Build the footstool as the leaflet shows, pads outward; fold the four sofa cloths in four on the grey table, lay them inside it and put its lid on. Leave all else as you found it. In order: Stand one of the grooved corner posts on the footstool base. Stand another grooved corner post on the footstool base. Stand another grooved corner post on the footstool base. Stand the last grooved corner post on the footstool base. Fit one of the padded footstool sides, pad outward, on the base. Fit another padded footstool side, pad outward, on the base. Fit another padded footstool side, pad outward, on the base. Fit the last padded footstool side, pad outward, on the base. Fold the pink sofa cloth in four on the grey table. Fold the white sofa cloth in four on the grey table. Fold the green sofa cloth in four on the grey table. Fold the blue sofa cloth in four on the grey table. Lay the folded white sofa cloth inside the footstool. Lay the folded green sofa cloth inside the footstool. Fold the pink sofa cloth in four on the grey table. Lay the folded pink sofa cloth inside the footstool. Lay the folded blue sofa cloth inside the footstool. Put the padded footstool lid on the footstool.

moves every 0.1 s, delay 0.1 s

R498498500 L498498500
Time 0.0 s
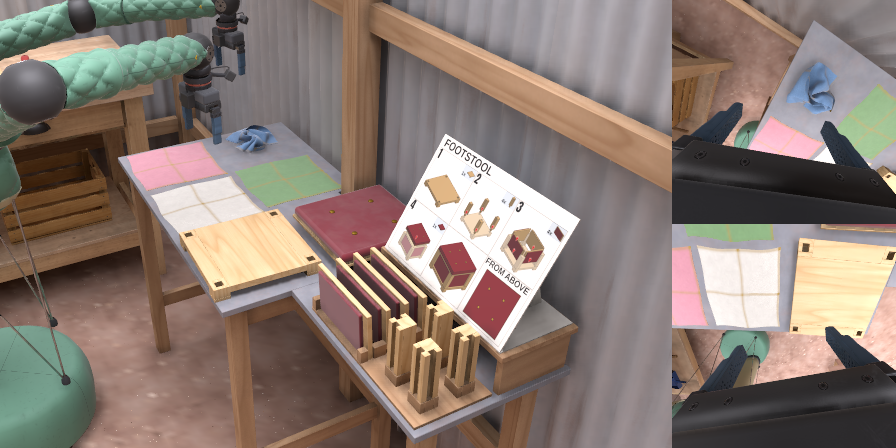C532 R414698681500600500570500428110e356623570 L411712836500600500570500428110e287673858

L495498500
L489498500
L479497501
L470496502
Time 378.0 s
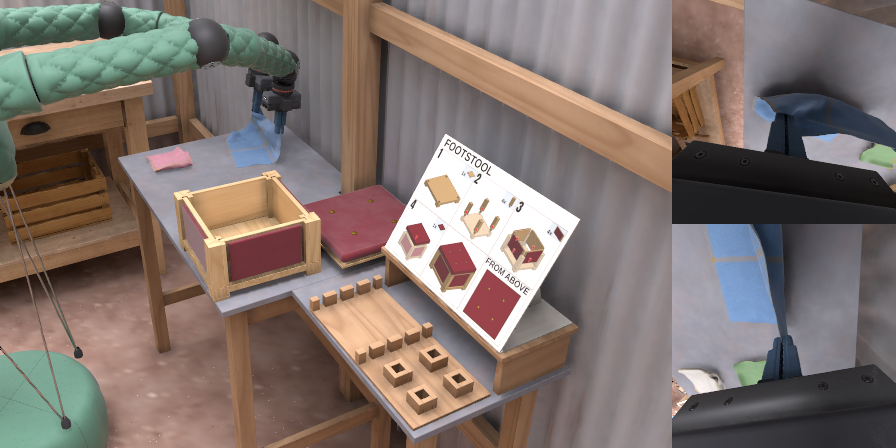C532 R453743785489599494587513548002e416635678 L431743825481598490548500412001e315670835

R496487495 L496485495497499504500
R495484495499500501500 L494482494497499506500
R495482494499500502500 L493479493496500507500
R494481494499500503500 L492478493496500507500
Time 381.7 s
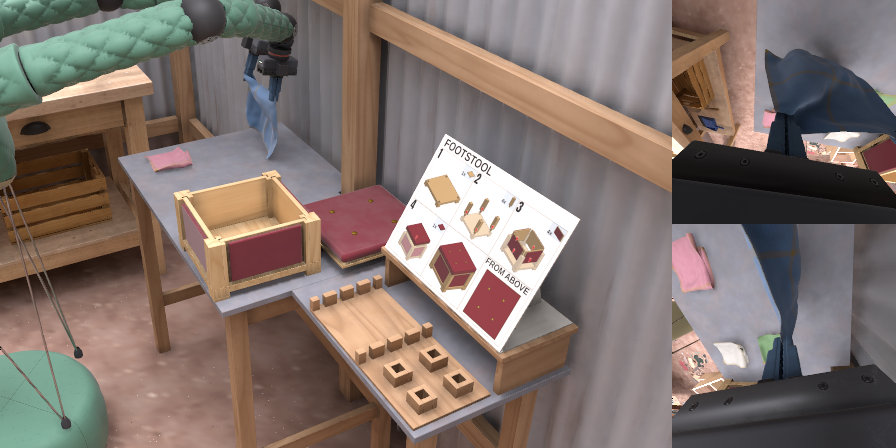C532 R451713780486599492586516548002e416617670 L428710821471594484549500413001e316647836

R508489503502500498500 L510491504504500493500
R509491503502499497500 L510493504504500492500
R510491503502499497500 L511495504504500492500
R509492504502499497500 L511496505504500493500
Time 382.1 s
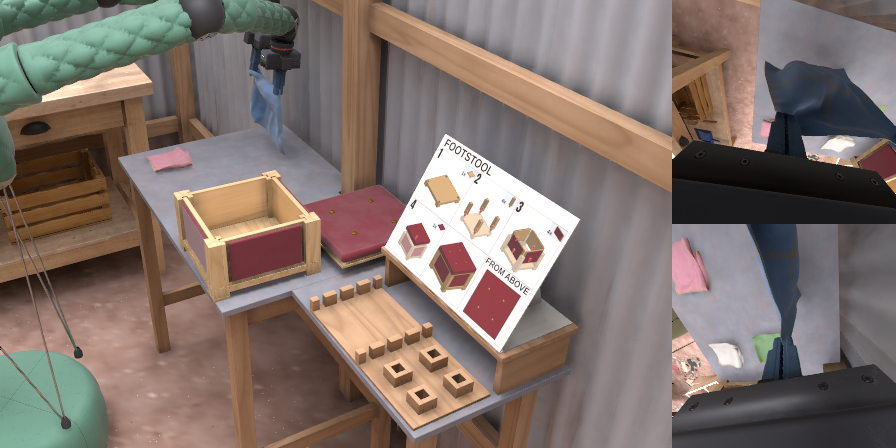C532 R455710782490599495587511549002e416616671 L433708823482598490548500412001e315645837

R509493504502499496500 L511497505504500493500
R511494505502498496500 L511497504505500492500
R512495505503498496500 L510497505505500492500
R510497504503498496500 L509497504504500493500
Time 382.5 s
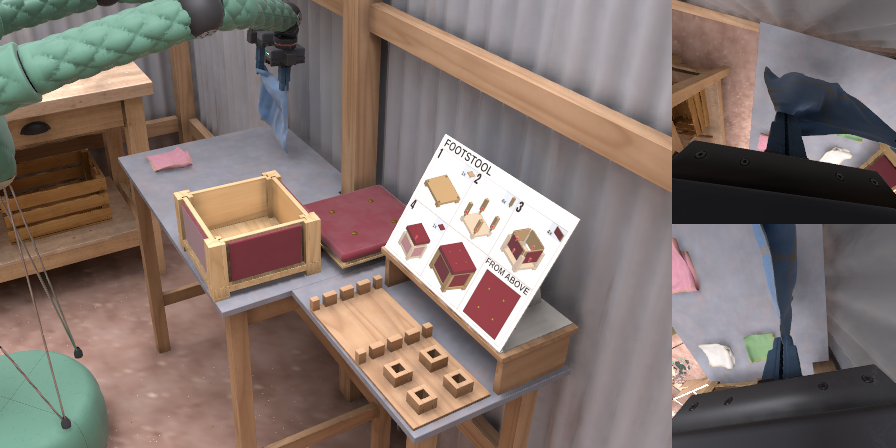C532 R460707785495600497586506551002e415615672 L438707826492600496548501412001e314644837

R509497503502499496500 L507497503503500494500
R506497502501499498500 L505497502502500496500
R503498501501499498500 L503498501501500497500
R500500498 L499500498501500498500
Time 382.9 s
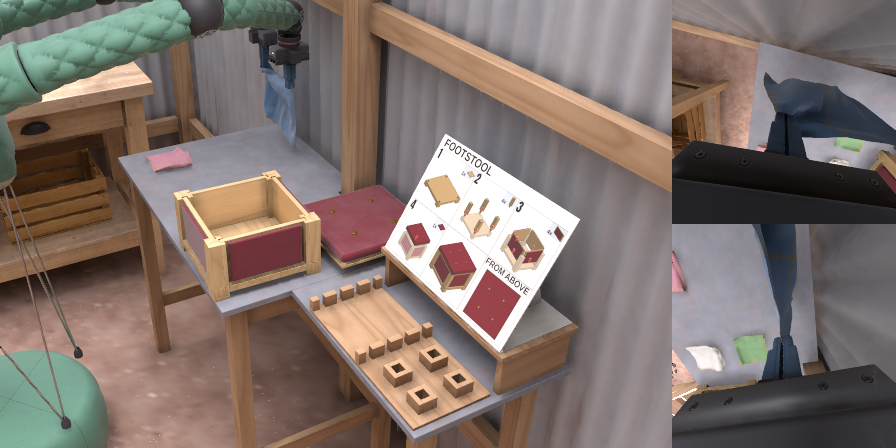C532 R463707787499600499585501552002e415615673 L441707828499600500548500412001e313643838

R496502496501499499500 L495502496
R491504494501498499500 L491504494502499498500
R487507492501498498500 L488507492502499497500
R484509490501497497500 L484509490502500497500e495508504
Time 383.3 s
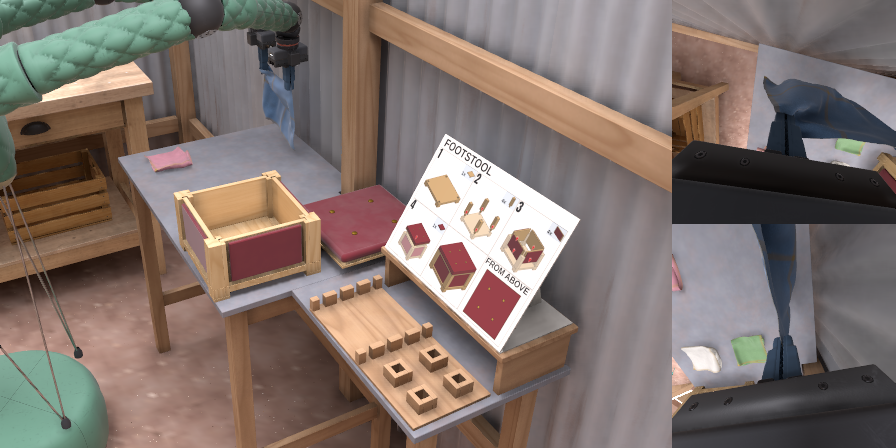C532 R461709786501600501584499554002e415614670 L438709826503600502549501413001e309644841

R483511489502497497500e501505499 L482512489502500497500e492507505
R483513489502497497500 L482513489502500496500
R482514489501497497500 L482513489501500496500
R482514489501497497500 L483514489501500497500
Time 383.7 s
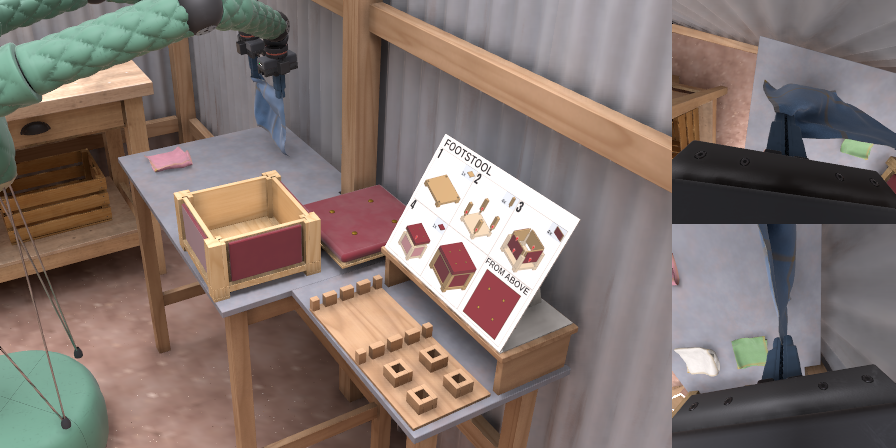C532 R454715782506600503582494558002e416611665 L431715822508600505549501413001e301645846

R483515489501497498500 L483515489501500498500
R484515489501496498500e507518496 L483516490501500498500
R484516490501497497500e509523493 L483516490501500498500
R483516490502497497500 L484516489
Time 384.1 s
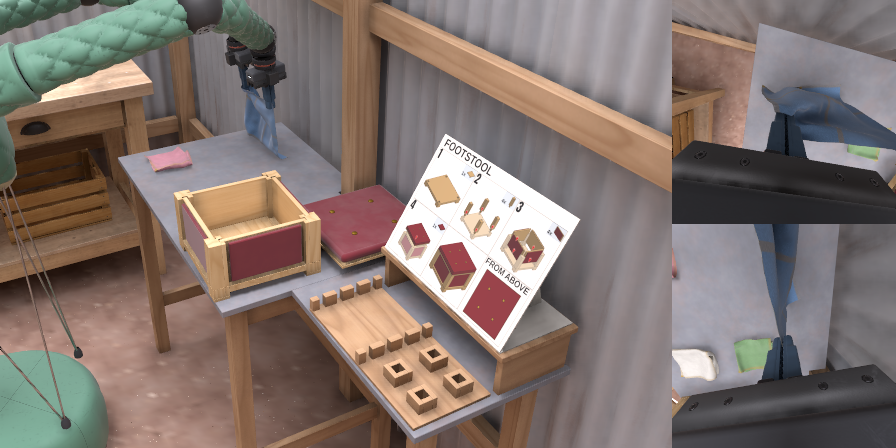C532 R447722778509599505578490561002e418613661 L424722819512599507549500413001e295648849

R484515490502497497500 L484516490501500499500
R483516490501497498500 L483516490501500498500
R482516490501497498500 L482517490
R483516490501497497500 L483517490501500499500
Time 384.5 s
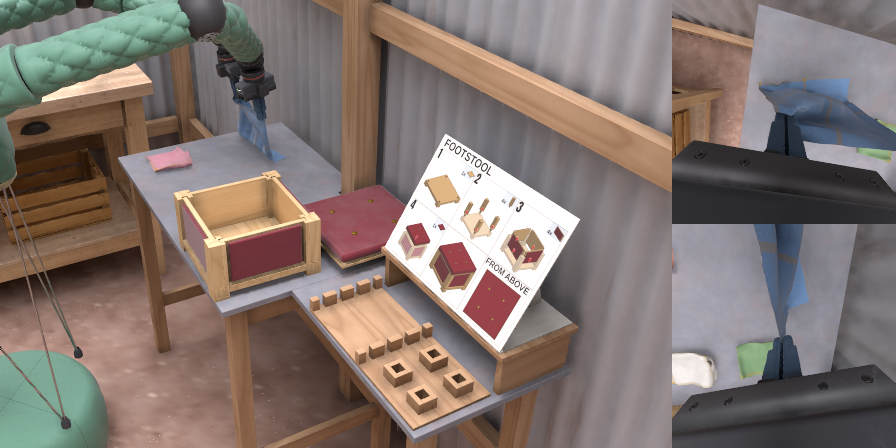C532 R440729774513599507575486564002e419613658 L417729814514599508548500413001e290652851

R485516490501497497500e505518500 L484517490
R485517490501497497500e508526496 L484517489
R485517490501497497500e507525497 L484517490
R485517490501497497500e506523497 L484518490499500501500
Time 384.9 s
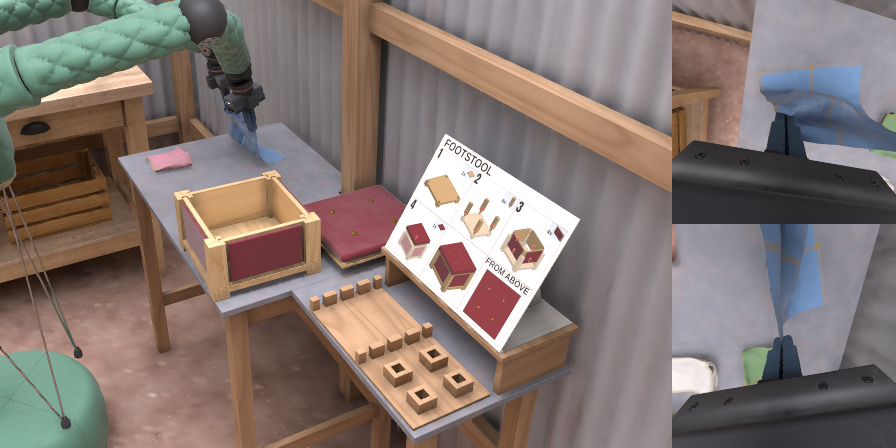C532 R433737770517598509572481567002e421618655 L410737811515599509548501413001e287655853

R485515491501498497500e507527496 L485516491
R490510494501499498500e506524497 L490510494
hold
hold
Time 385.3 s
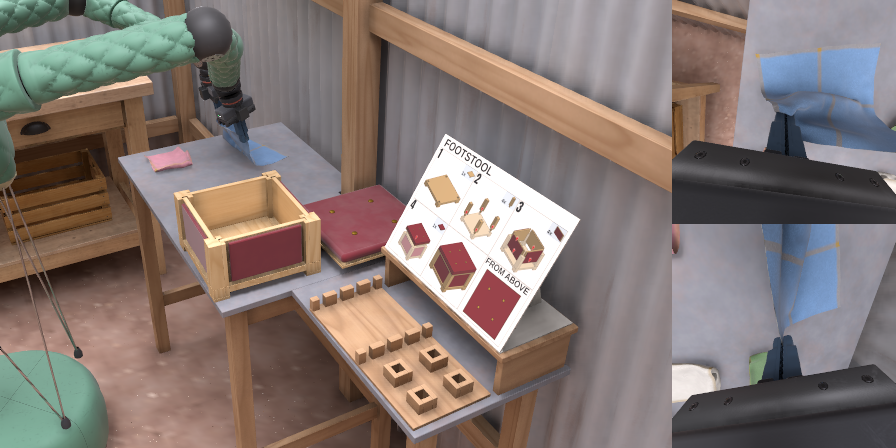C532 R428742768520597511569478569002e423623653 L406743808514599508548500412001e285657853

hold
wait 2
R498500497 L498500497500499501500
R497502496500499499500 L495502494500498501500
R496505494501498498500e502513502 L492504491500496501500
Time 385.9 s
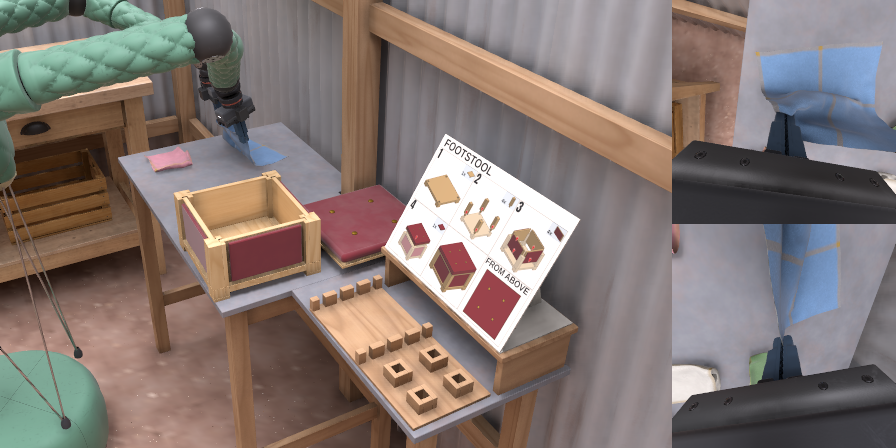C532 R428743767520597511569478569002e423623653 L405744807513599508550500413001e285658853

R494508493e504519498 L490505489499495501500
R493511491501499498500e506527494 L487508486498494501500
R492511491501498498500e506527493 L485509484498494501500
R492512490501498498500e505526494 L484511485498493502500
